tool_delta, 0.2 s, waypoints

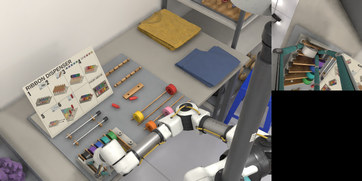R -196 1383 785, -35 88 34, -62 -48 61, 44, tips 0 -63 199, 9 6 200, -10 6 200. Base. Camera 1449, 0 75 66, 100 0 0

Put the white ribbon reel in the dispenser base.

R500500500500500500503t500494499i500498499m500498499 B500500500
